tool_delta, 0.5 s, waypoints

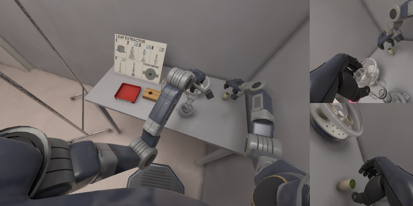R 508 612 513, 25 94 22, -36 -12 93, 51, tips 15 13 125, 21 80 126, 4 80 126, -12 80 122, -27 82 109. L 206 440 396, 20 95 22, -64 30 -71, 35, tips 15 -20 124, 22 -72 125, 4 -69 125, -12 -64 122, -27 -67 110. Base. Camera 704, 0 83 56, 100 0 0

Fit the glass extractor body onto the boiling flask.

R500500500500500500499t500500500i500500500m500500500r500500500l500501499 L497502505500500501485t502474493i499516496m500508498r500500500l500500500 B500500500
